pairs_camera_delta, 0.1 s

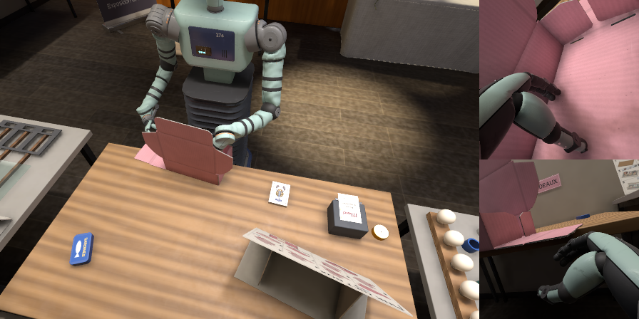R -405 -114 1286, 78 63 2, -37 48 -79, 44, tips 13 11 104, 18 67 105, 3 68 105. L -158 37 1109, -5 63 77, 89 -32 32, 74, tips 13 4 105, 18 -82 105, 3 -83 105. Base. Camera 1689, 4 -62 -78

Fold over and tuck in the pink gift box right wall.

R: position x=-8 y=+21 z=-14 rotation rx=+0.2 ry=-0.1 rz=+0.1 grip=+1 thumb thumb_x=+0 thumb_y=+0 thumb_z=+0 index index_x=+0 index_y=+0 index_z=+0 middle middle_x=+0 middle_y=+0 middle_z=+0 | L: position x=+0 y=+3 z=+5 rotation rx=+0.6 ry=+0.6 rz=-0.2 grip=-1 thumb thumb_x=+0 thumb_y=-1 thumb_z=-1 index index_x=+0 index_y=+0 index_z=+0 middle middle_x=+1 middle_y=+0 middle_z=+1 | base forward=+0 left=+0 turn_left=+0.0
